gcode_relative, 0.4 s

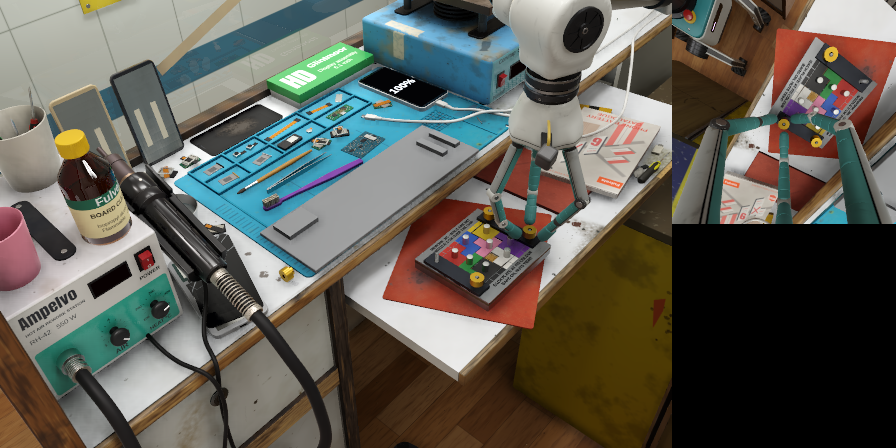R 546 -108 754, 0 0 -100, 100 3 0, 24, tips 0 -19 200, 16 9 200, -16 9 199. Base. Camera 235 498 1339, 57 -49 -65, -70 -71 -8

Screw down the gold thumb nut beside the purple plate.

G91 G1 X-0.3 Y-0.2 Z-2.9 A0.2 B0.1 C37.3 S24.5
